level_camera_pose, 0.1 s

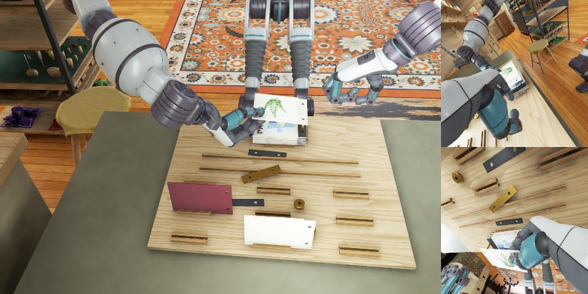R 60 669 791, 84 5 55, -7 100 1, 0, tips 22 48 153, 30 68 154, 5 68 155. L 289 650 799, 0 100 0, 99 0 -12, 13, tips 24 -35 133, 26 -82 136, 9 -55 92. Base. Camera 772, -4 70 71, 100 5 0
R515667448584505555493600501000t500500500i500500500m500500500 L572662450500600500599500488013t500500500i500500500m500500500 B500500500

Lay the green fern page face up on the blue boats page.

R515668448583505555493600501000t501513495i500492497m501496498 Lt500501500
